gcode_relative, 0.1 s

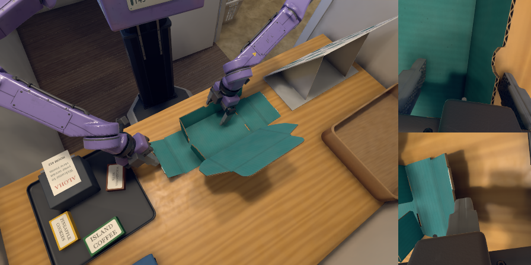R 521 -210 53, 24 42 -87, 7 -90 -42, 0. L 431 78 16, 2 -20 -98, -100 -1 -2, 94. Base. Camera 748 -216 713, -35 25 -90, 46 89 7

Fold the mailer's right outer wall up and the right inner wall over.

T1 G91 G1 X0.1 Y5.7 Z5.8 A3.8 B0.8 C0.4 S0.0
T2 G91 G1 X0.0 Y0.0 Z0.0 A0.0 B0.0 C0.0 S94.0
